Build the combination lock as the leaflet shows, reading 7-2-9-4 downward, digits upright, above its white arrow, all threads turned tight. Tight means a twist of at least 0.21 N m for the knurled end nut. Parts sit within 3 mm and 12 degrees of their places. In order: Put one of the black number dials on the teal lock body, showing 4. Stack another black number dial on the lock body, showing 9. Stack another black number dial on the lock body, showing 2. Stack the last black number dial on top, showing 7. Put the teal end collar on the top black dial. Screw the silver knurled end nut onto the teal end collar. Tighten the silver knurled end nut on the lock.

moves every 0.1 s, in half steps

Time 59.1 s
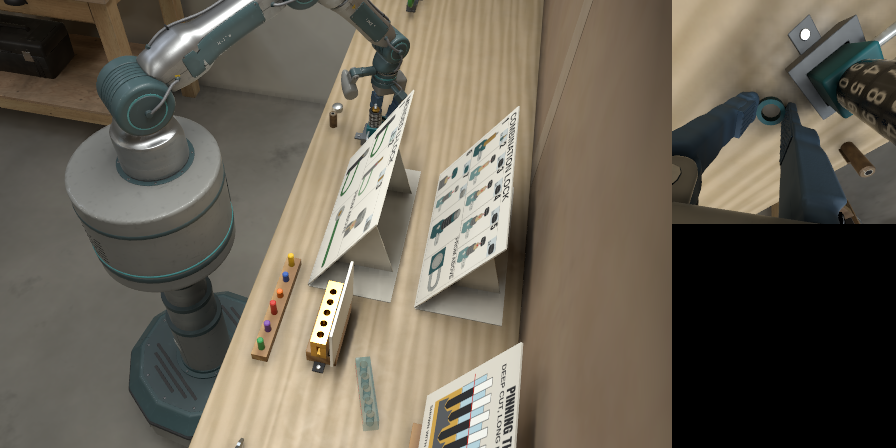C551 R528803587490599496407489465032e478671552

R498482500
R498466500
R499444498
R497428497
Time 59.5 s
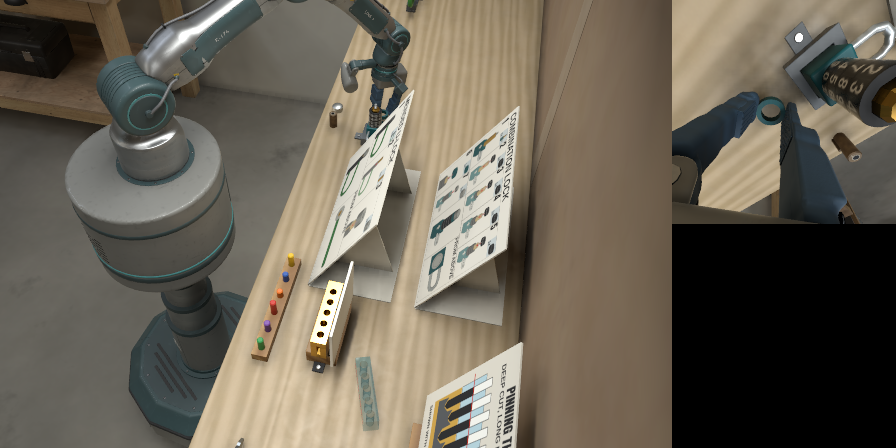C551 R528795587490599497407490465032e476666551

R496408493
R494398488
R492394480
R487400468
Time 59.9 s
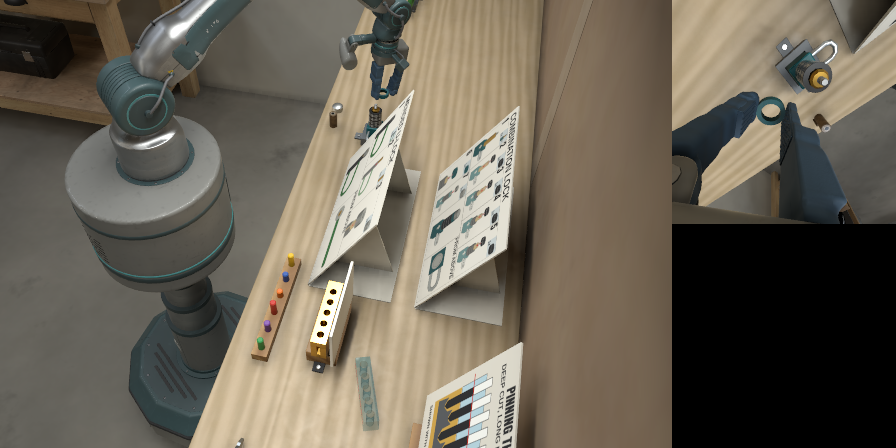C551 R527774584490599497407490465032e470652546

R480418446
R475444431
R477482433498500501500
R481512450
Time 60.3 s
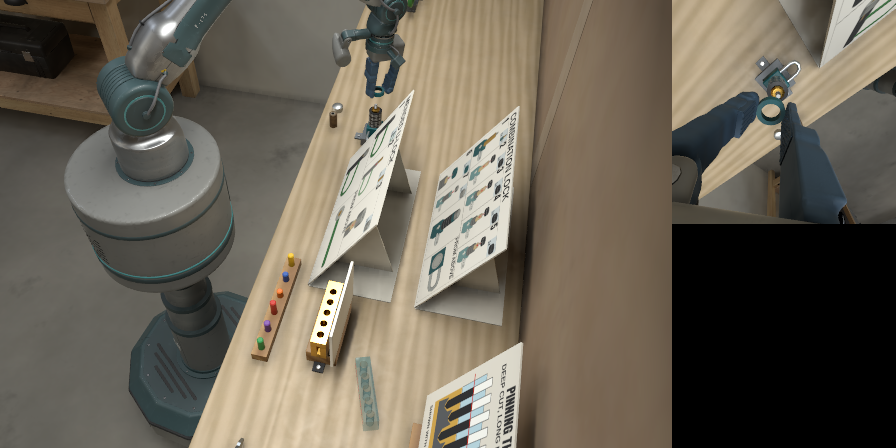C551 R522766571490599497407489465032e465639538

R489528475
R496526491
hold
R498500500
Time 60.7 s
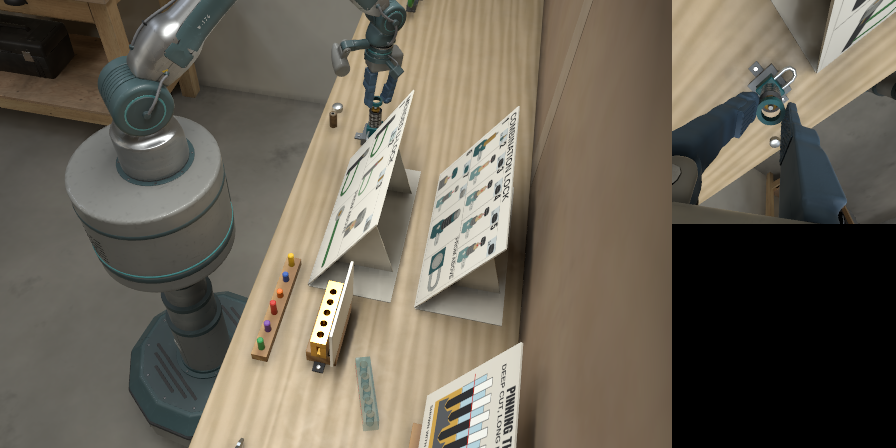C551 R522770569490599496407489465032e467641537

hold
hold
R498510501
R497520503
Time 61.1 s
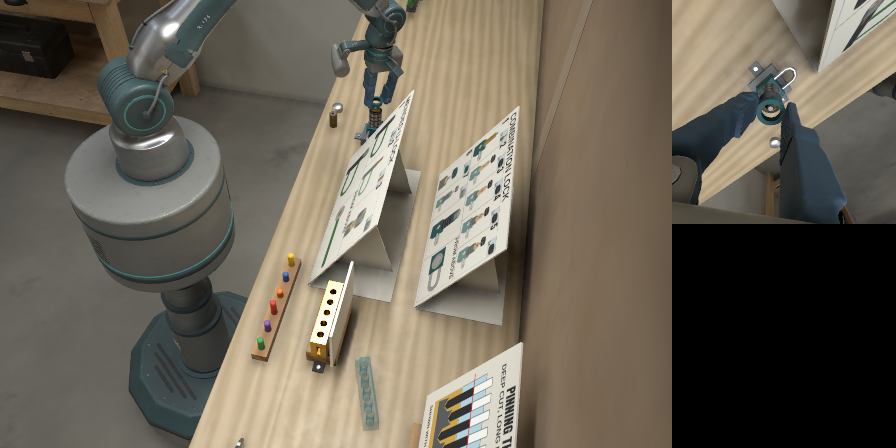C551 R521772569490599496407489465032e467641538

R498522501
R498518500
R498514500
R498512500
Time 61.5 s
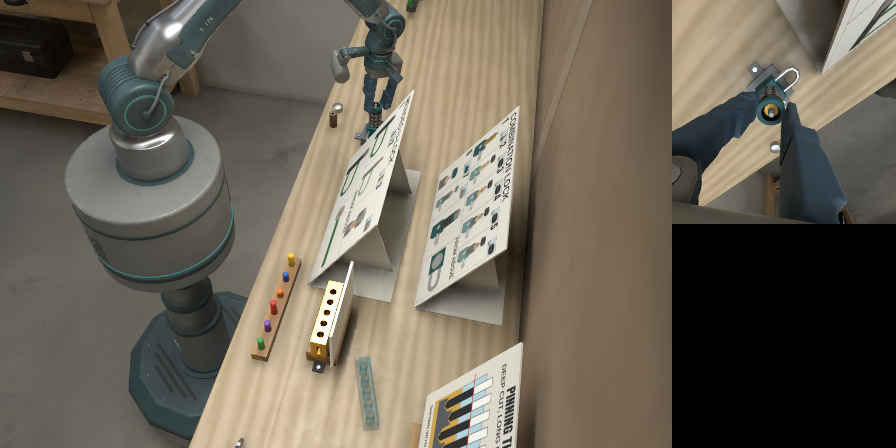C551 R522776569490599496407489465032e469644539

R498510500
R498508500
hold
hold
R496504499500500500515
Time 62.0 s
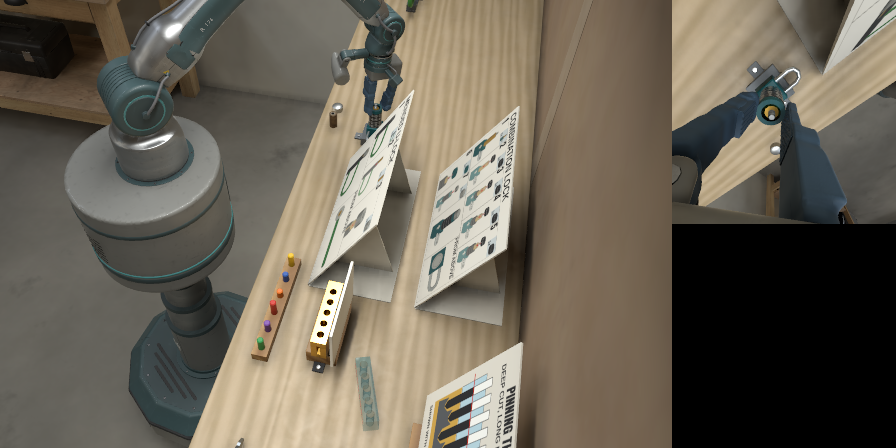C551 R522777569490599496407489465032e469645539

hold
hold
hold
R496498499
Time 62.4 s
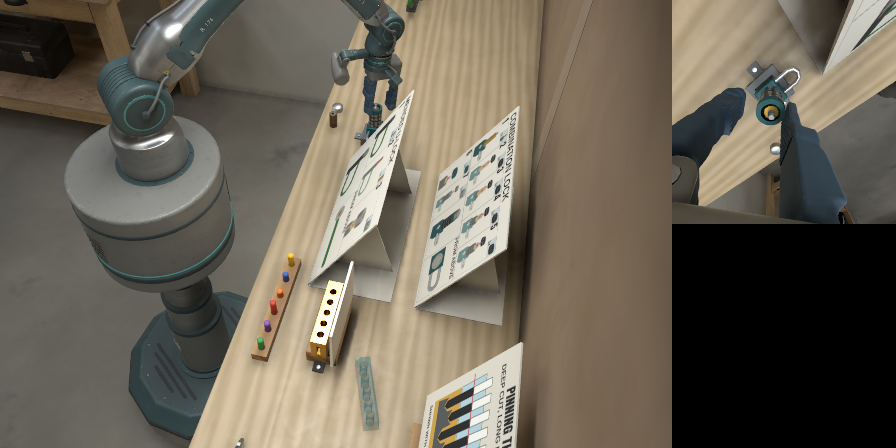C551 R521777569490599496407489465047e469644539

R494490499
R490474500
R487454505
R472454524500500498500
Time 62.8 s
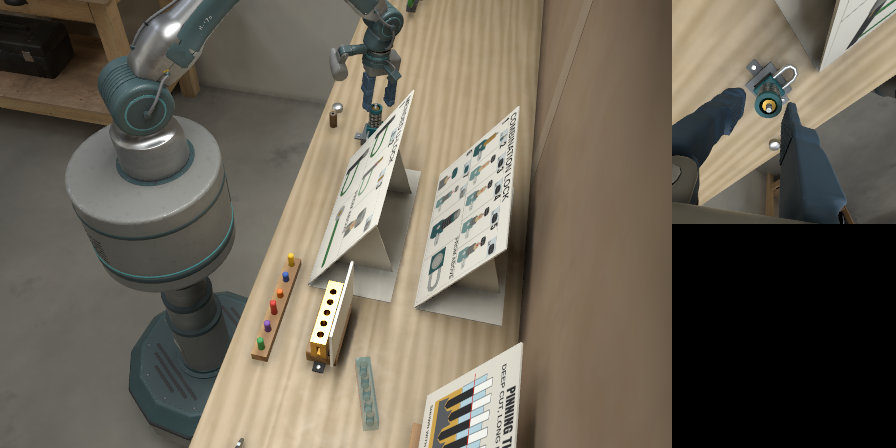C551 R520772570490599496407489465047e467641538

R450474554503500495500
R435490575503500495500
R428496582501500494500
R428506582501500494500
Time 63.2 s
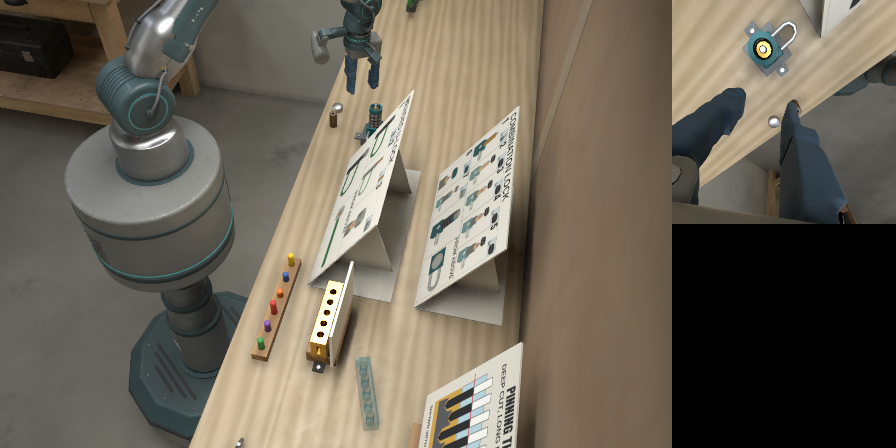C551 R509769584494600497406494465047e458637545

R431522578504500493500
R444546563503500495500
R461574542503498497500
R480588522503500497500
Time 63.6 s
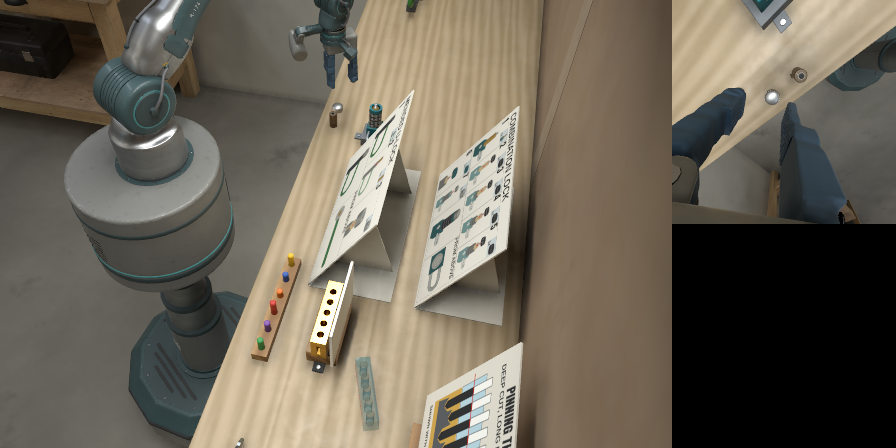C551 R497779597499600498406498465047e454641555

R492584506
R498564500502500499500
R499542496
R499522496502500499500
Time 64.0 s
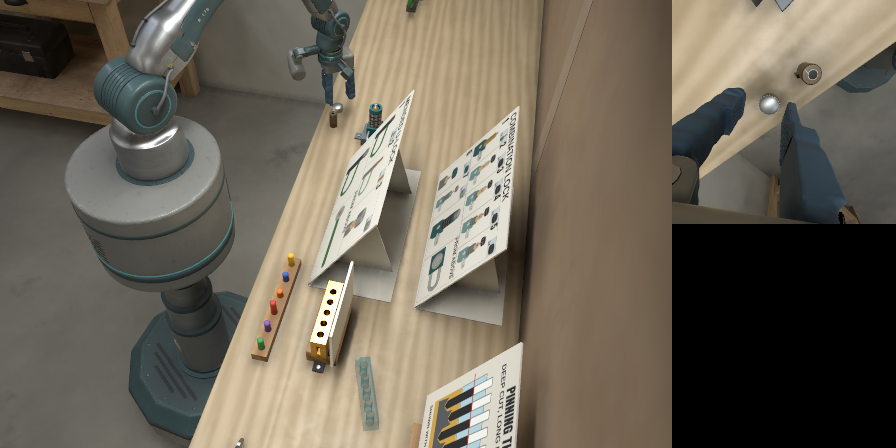C551 R496794599500600499406499465047e458650560

hold
hold
hold
R500498500
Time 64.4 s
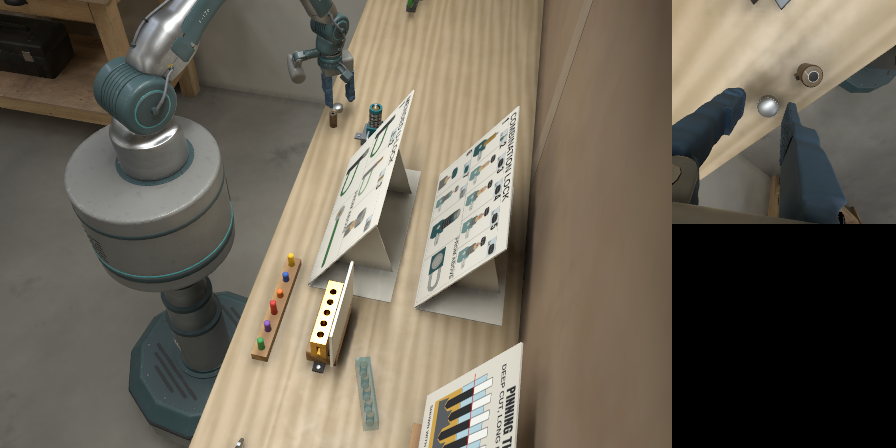C551 R496795598500600500406500465047e458651560

hold
R501506506
R499514512
R499524512
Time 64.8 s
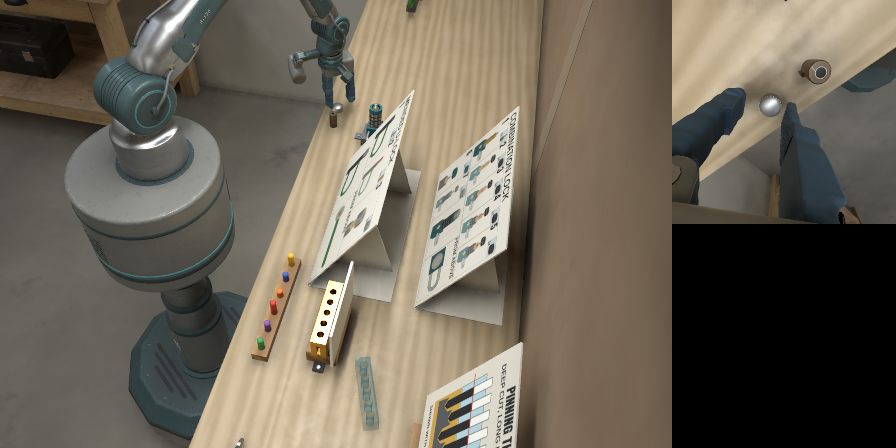C551 R496797600500600500406500465047e458652562

R499530506
R500528500
R502520499
R502508499
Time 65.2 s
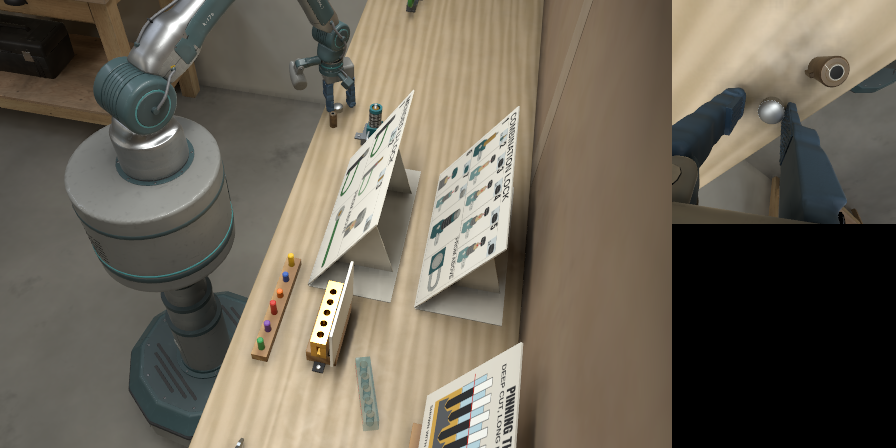C551 R496803601500600500406500465047e460657564

hold
hold
R499498498500500500471
hold
hold
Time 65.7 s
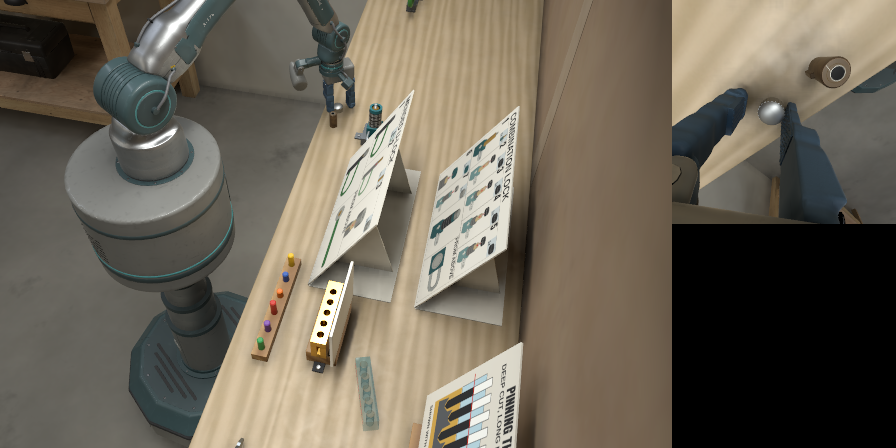C551 R496803601500600500406500465037e460658564

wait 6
R500498498
hold
hold
R500486498500496500500
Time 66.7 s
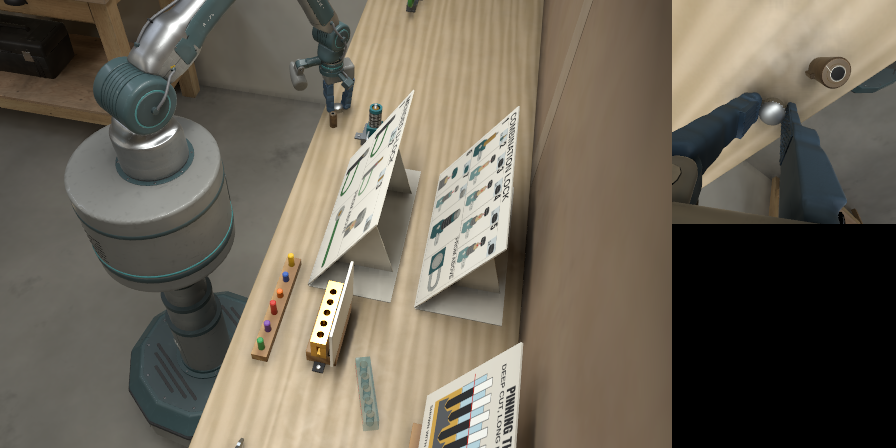C551 R496803601500600500406500465029e460658564

R501470496500492500500
R501446494500488500500
R504428491502482500500
R511414480500470500500
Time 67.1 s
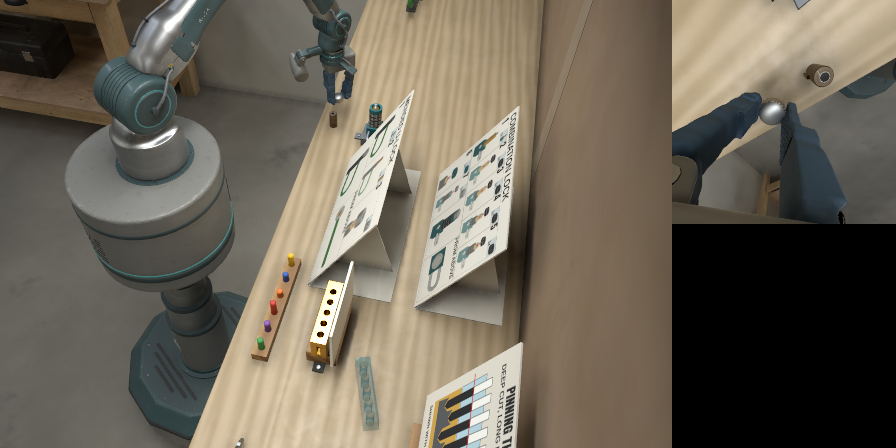C551 R497791600500600500411500454029e458650560

R518410467500458500500
R527420453500450500500
R533434444500446500500
R537448439498444500500
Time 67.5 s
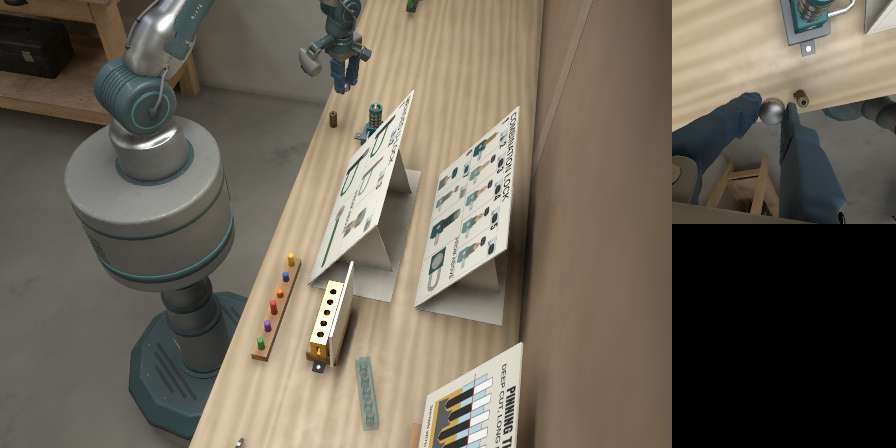C551 R504776590500600501434501425029e456639550

R539456437498444500500
R540462435498444500500
R540464435498444500500
R537464437500444500500
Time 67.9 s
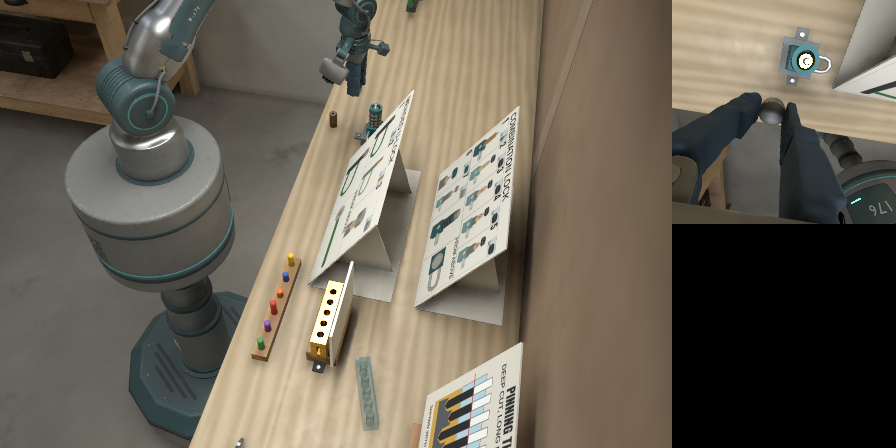C551 R512768577499600500470500405029e458634541

R537468439500446500500
R530488450499456498500
R521512464499470498500
R508526481498484500500
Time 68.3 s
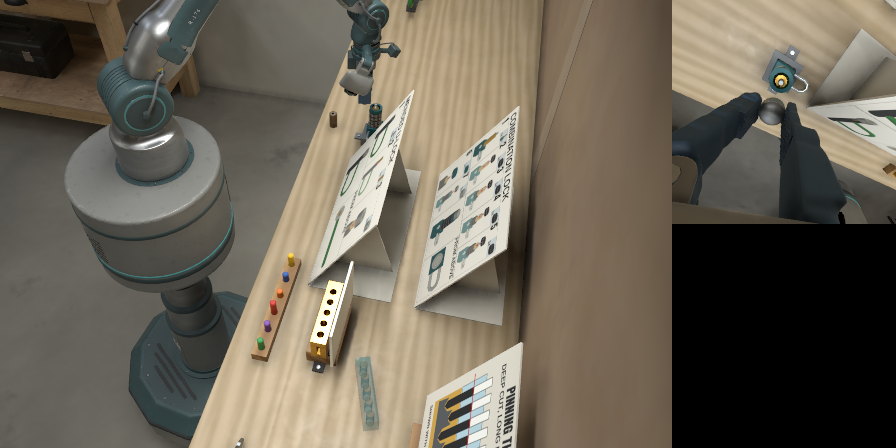C551 R518768567499600500498500400029e460633535

R501522494500494500500
R498512500
hold
hold
hold
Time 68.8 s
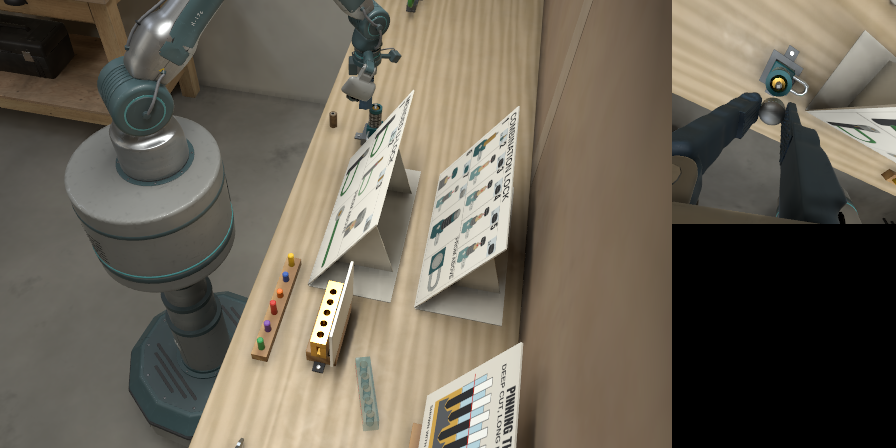C551 R518770567499600500500500400029e462635535

hold
hold
R496496501
R495496503
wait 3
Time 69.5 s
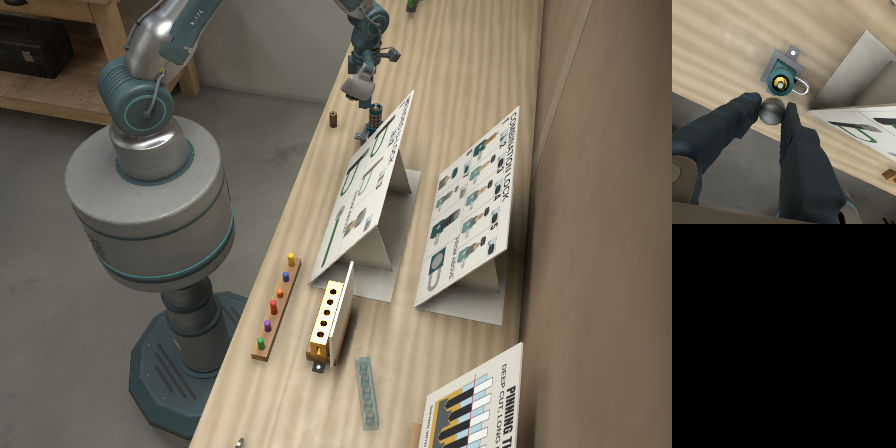C551 R518770567499600500500500400029e462635536

R509498498
R521498499500500498500
R531500499
R531502497
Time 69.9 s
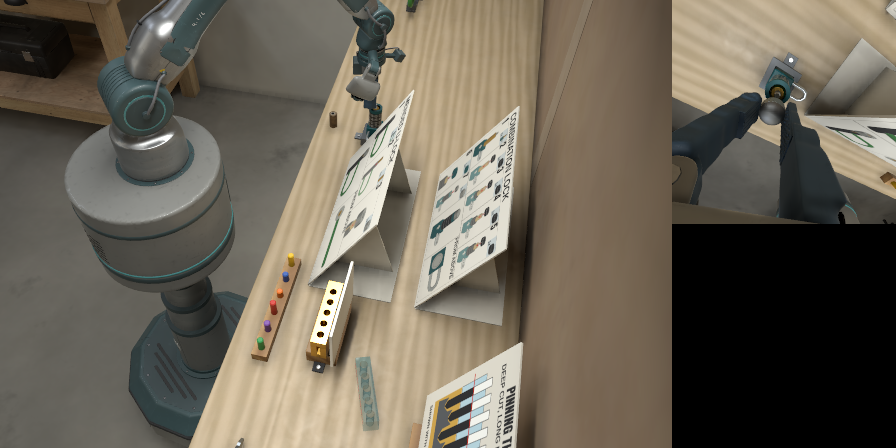C551 R522771567500600500500500400029e464637535

R523506497
R510508500500502498500
R498506500500514498500
R494502501500528498500
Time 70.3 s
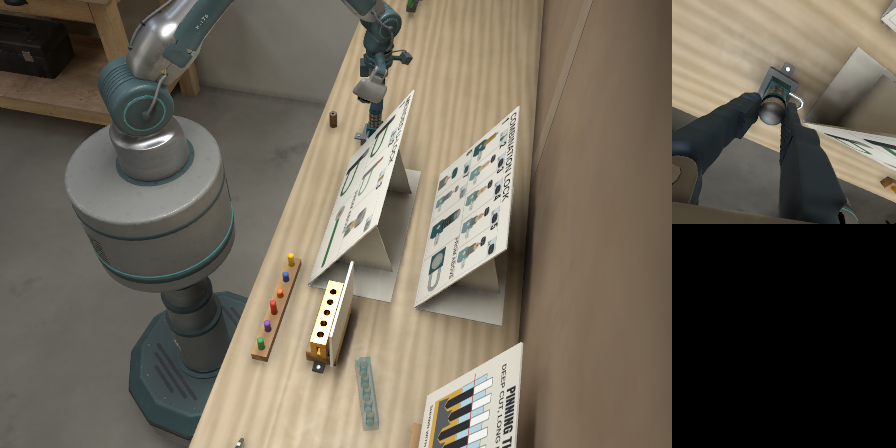C551 R526772567501600500496500400029e466639535

R492504500500538500500
R490506500500546502500
R489506502500552502500
R489508502500558500500
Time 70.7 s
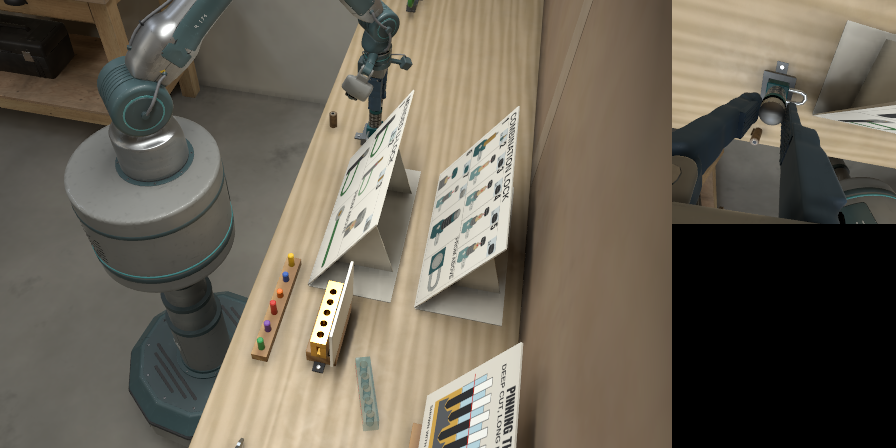C551 R525772567501600501464501407029e466638536

R487508505500574500500
R486510507500590502500
R488510509499596504500
R488510509500596502500
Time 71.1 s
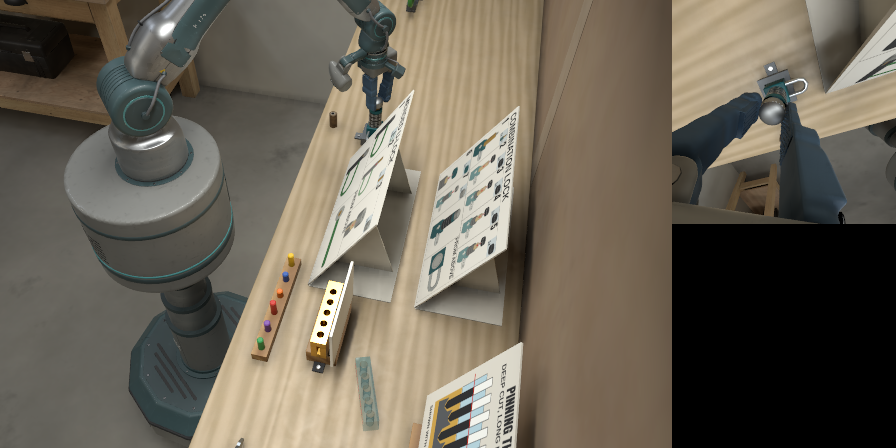C551 R523772568501600500417501444029e465638536

R489510512500598502500
R491510512500598502500
R495510513500596502500
R497510512501596502500
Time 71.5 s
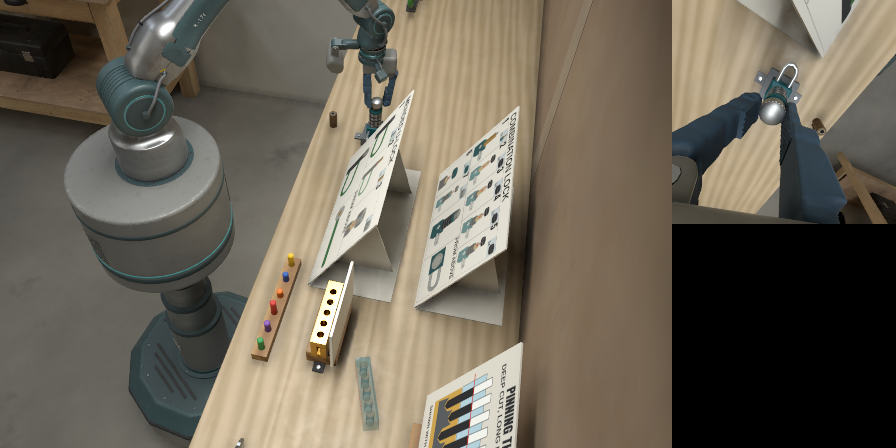C551 R522772571501600499401501511029e464639538

R499510512501598502500
R500510510502598500500
R502510509502598500500
R504510507502596500500
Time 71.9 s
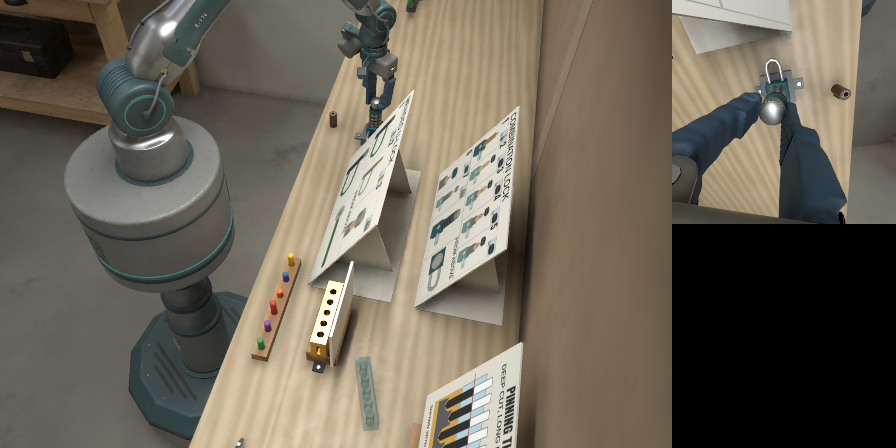C551 R523772573501600499432501573029e465640539

R505510505501596502500
R507510506502598500500
R508510502502598500500
R508510500500598500500
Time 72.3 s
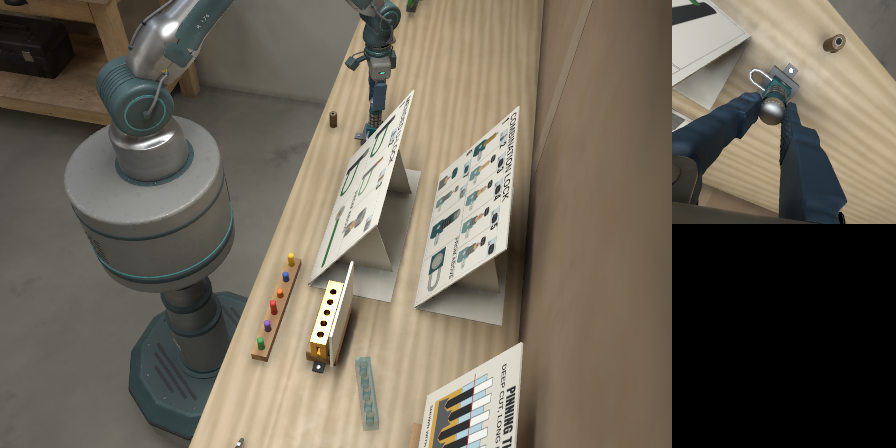C551 R525773574499600500496500600029e467642540

R509502496500598500500
R508500494500596500500
R506500491500596500500
R506500491500596500500
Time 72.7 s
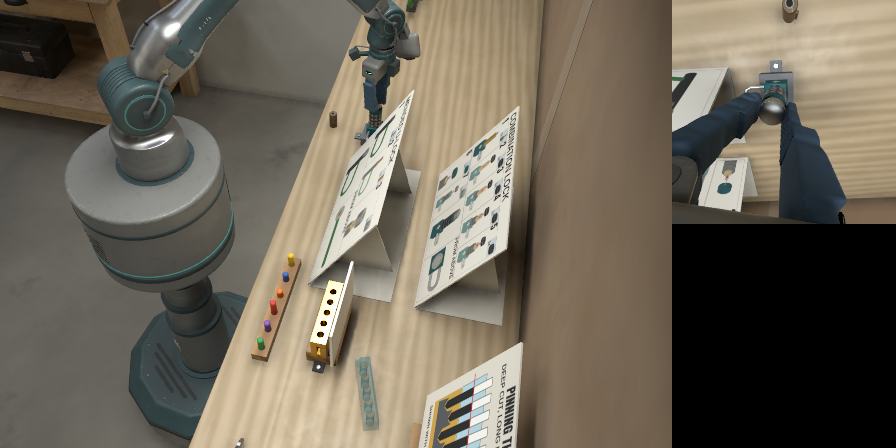C551 R528773573500600501562500578029e468642539

R505500489500596500500
R503500488500598500500
R501500488500598500500
R499500487500596500500
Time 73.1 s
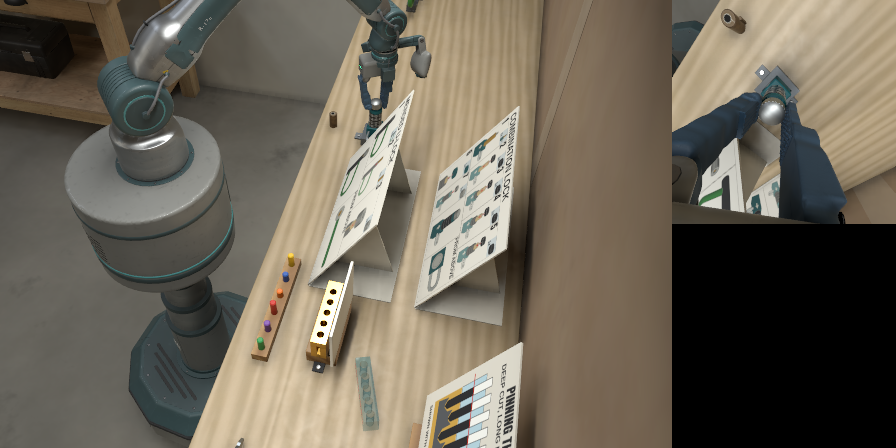C551 R529773571500600501598500518029e468642538

R496500489500596502500
R494500488500594502500
R494500490500582500500
R494500492500564500500
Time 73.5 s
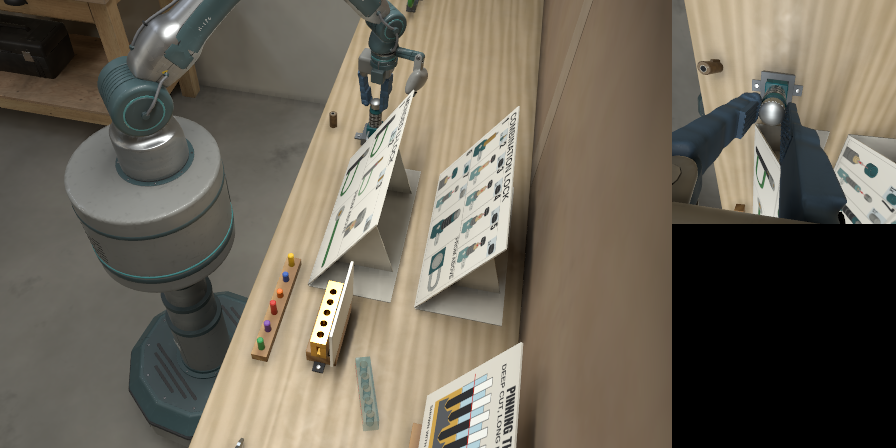C551 R529773569501600501589500454029e468641536

R495500495500536502500
hold
R498500500
hold
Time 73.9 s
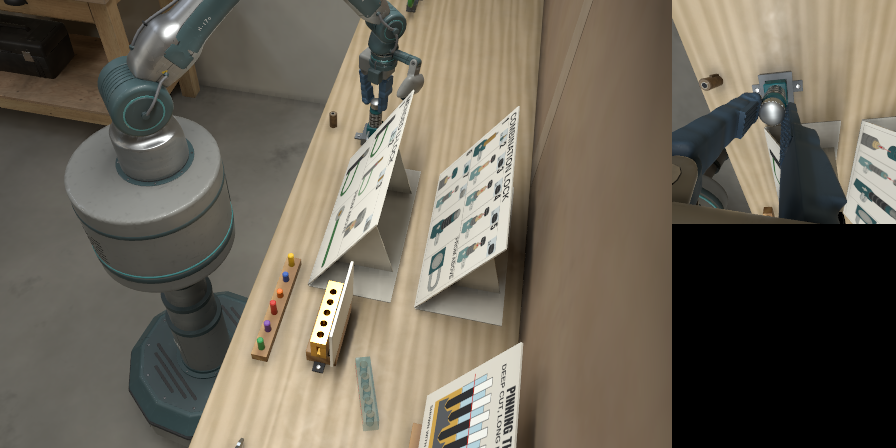C551 R528773568500600501580500440029e468641536

R496500499498500500510
R496500499498500500509
hold
R498500500
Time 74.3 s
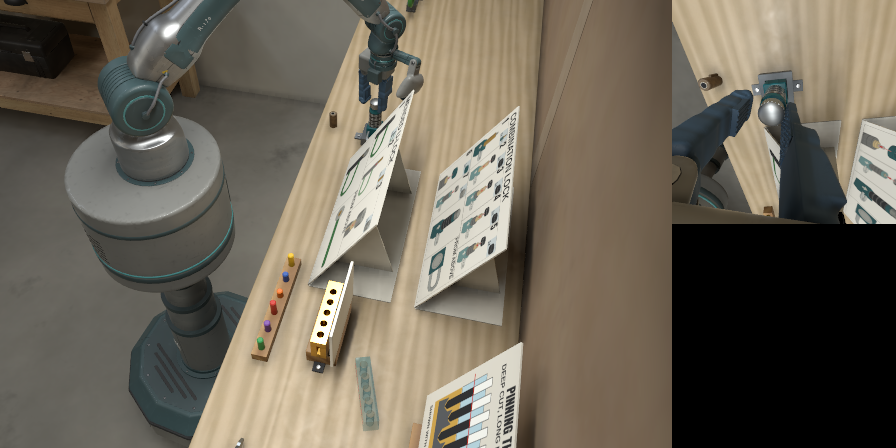C551 R528774568500600500580500440038e468641536

R498498500500496500500
R501496502500472500500
R505496505498446500500
R504496509498418500500
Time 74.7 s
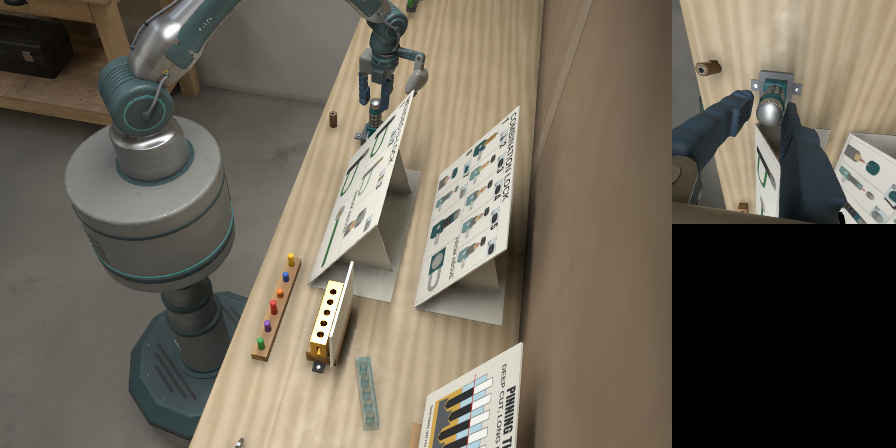C551 R529774569500600499593500464038e468642537

R501496513500400500500
R498496516500392500500
R494498517500390498500
R490498516502390499500
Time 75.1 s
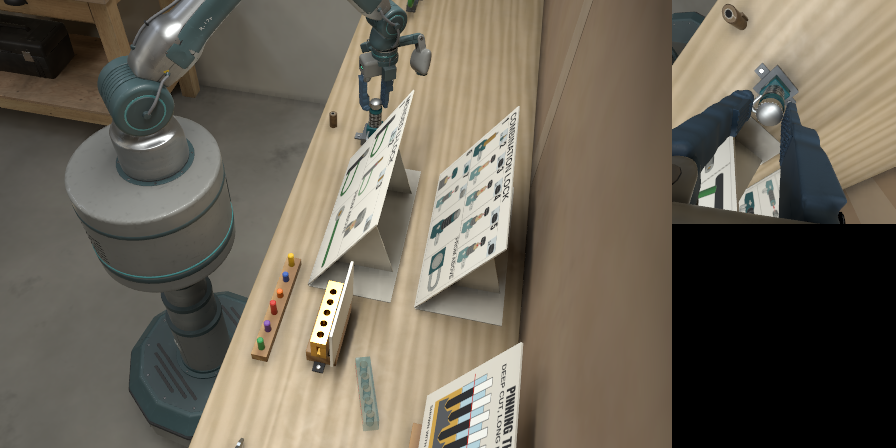C551 R529774572501600499591500542038e468643539

R489496514502390500500
R488496509500390500500
R486498509500390500500
R482498506500392500500
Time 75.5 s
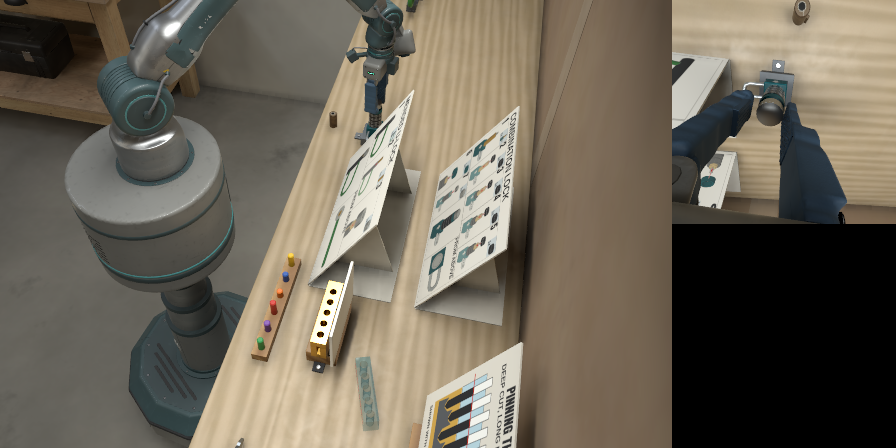C551 R527774575500600500532500595038e467642540

R481498504500392500500
R482498500502390500500
R481498495502390500500
R484498490500390500500
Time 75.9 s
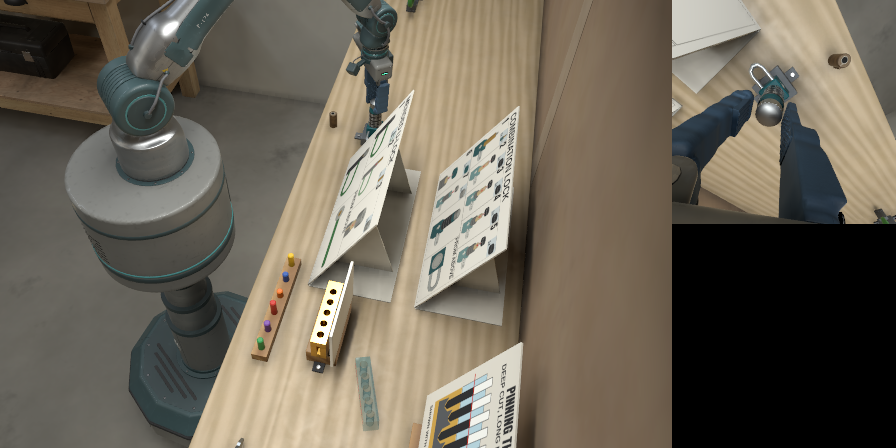C551 R523774574500600501454499589038e466641540

R484496488500390500500
R487496487500390500500
R489496485500392500500
R491498484500392500500
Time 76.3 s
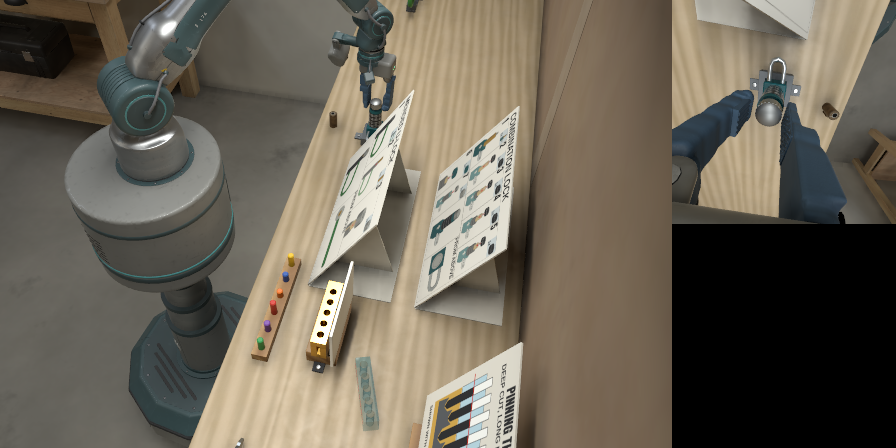C551 R521774572500600501404500528038e465639538

R496498483500390500500
R500498484500390500500
R504498484500390500500
R506498485500390500500
